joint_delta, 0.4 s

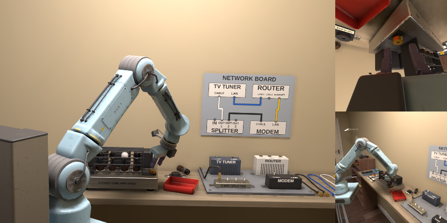R joints 13 38 3 99 19 56 50, 594 -14 110, 7 43 -90, -99 16 0, 36. Torso joints 551. Base. Camera -660 -702 546, 88 46 -15, 47 -88 3

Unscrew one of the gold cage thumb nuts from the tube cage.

R498502501504506491502500 B500500500
